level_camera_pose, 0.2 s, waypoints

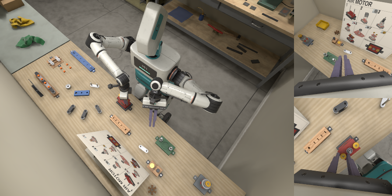R -114 1044 550, 0 100 0, 6 0 100, 30. L 60 928 330, -6 82 -57, -100 0 10, 9. Base. Camera 1151, 3 88 48, 100 -3 0
R471761387500600500506500600030 L515732333494582443400500510009 B500500500

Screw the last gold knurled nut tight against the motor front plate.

R471761387500600500463500593030 L515732333494582443400500510010
